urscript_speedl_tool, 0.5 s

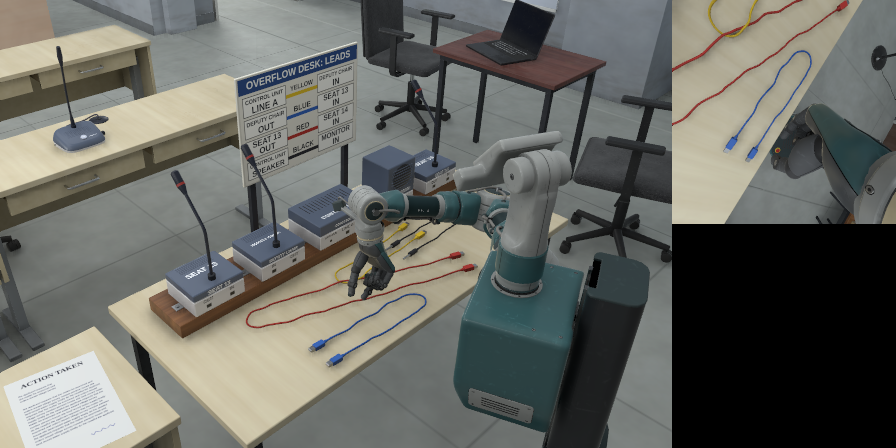R 54 980 1212, -39 79 -47, 66 59 45, 17, tips 15 24 124, 15 69 125, 6 43 74, -10 40 66, -21 39 59. Base. Camera 1128, 0 55 84, 100 0 0

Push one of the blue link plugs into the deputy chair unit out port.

speedl(in_tool([0.017, -0.010, 0.027, 0.05, 0.15, 0.55]), a=5)
rq_move(210)
set_thumb([0.000, 0.000, 0.000])
set_index([0.000, 0.000, 0.000])
set_middle([0.000, 0.000, 0.000])
set_ring([0.000, 0.000, 0.000])
set_little([0.000, 0.000, 0.000])
set_base([0.000, 0.000, 0.000])
